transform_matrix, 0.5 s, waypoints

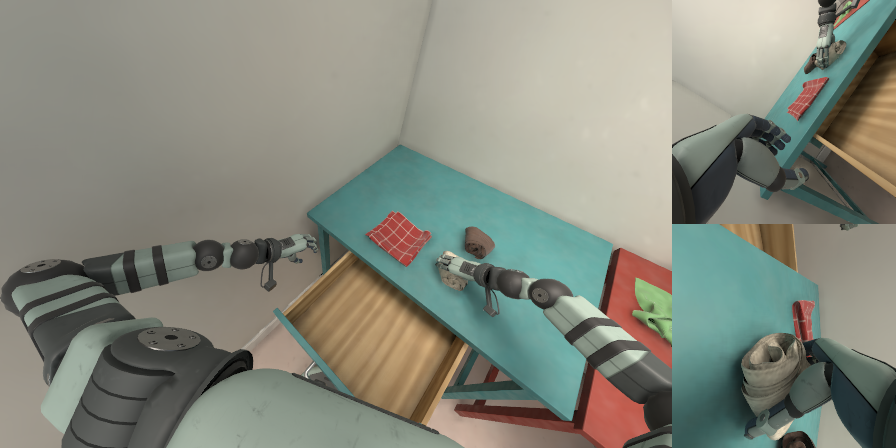R 560 -243 816, 46 -11 -88, 24 97 0, 81, tips 12 -16 101, 17 90 104, 3 91 104, -11 90 101. L 425 214 899, 27 -21 -94, -74 58 -34, 40, tips 13 -13 104, 18 -66 105, 3 -66 106, -11 -66 103. Base. Head 18 52. Camera 125 23 1496, 58 19 -79, 31 -95 0
right matrix: -0.855 0.239 0.460 0.560 0.213 0.971 -0.110 -0.243 -0.473 0.004 -0.881 0.816; gripper: 0.081; thumb: 0.012 -0.016 0.101; index: 0.017 0.090 0.104; middle: 0.003 0.091 0.104; ring: -0.011 0.090 0.101
left matrix: -0.614 -0.741 0.271 0.425 -0.789 0.578 -0.207 0.214 -0.003 -0.341 -0.940 0.899; gripper: 0.040; thumb: 0.013 -0.013 0.104; index: 0.018 -0.066 0.105; middle: 0.003 -0.066 0.106; ring: -0.011 -0.066 0.103
base: 0.000 0.000 0.000
head: 0.314 0.909

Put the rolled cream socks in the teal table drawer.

right matrix: -0.855 0.244 0.457 0.560 0.213 0.970 -0.119 -0.243 -0.473 -0.004 -0.881 0.816; gripper: 0.064; thumb: 0.012 -0.001 0.104; index: 0.017 0.075 0.105; middle: 0.003 0.073 0.105; ring: -0.010 0.074 0.102
left matrix: -0.614 -0.741 0.271 0.425 -0.789 0.578 -0.207 0.214 -0.003 -0.341 -0.940 0.900; gripper: 0.041; index: 0.018 -0.065 0.106; middle: 0.004 -0.066 0.105
head: 0.306 0.909
